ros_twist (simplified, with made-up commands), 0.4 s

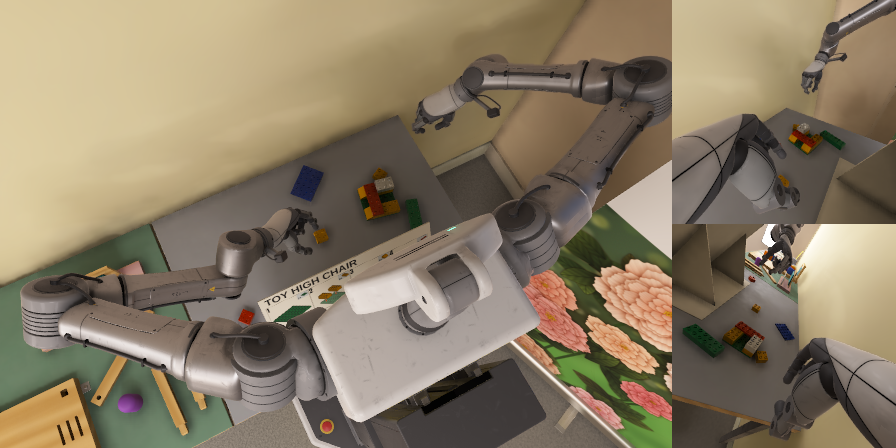R 498 -388 135, 1 0 -100, 23 97 0, 15, tips 16 29 122, 18 73 123, 7 47 80, -11 43 71. L 351 38 171, -35 -47 -81, -79 61 -1, 28, tips 14 -20 134, 16 -82 135, 7 -47 80, -11 -44 71. Base. Camera 16 186 1335, 28 -18 -94, -45 -89 4

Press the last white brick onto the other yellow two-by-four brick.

right_twist: {linear: {x: 0.000, y: 0.001, z: 0.000}, angular: {x: 0.00, y: 0.00, z: 0.00}}
right_gripper: {position: 0.014}
right_thumb: {thumb_x: 0.000, thumb_y: 0.000, thumb_z: 0.000}
right_index: {index_x: 0.000, index_y: 0.000, index_z: 0.000}
right_middle: {middle_x: 0.000, middle_y: 0.000, middle_z: 0.000}
right_ring: {ring_x: 0.000, ring_y: 0.000, ring_z: 0.000}
left_twist: {linear: {x: -0.095, y: 0.211, z: -0.005}, angular: {x: -0.17, y: 0.16, z: -0.25}}
left_gripper: {position: 0.028}
left_thumb: {thumb_x: 0.000, thumb_y: 0.000, thumb_z: 0.000}
left_index: {index_x: 0.000, index_y: 0.000, index_z: 0.000}
left_middle: {middle_x: 0.000, middle_y: 0.000, middle_z: 0.000}
left_ring: {ring_x: 0.000, ring_y: 0.000, ring_z: 0.000}
cmd_vel: {linear: {x: 0.000, y: 0.000}, angular: {z: 0.000}}
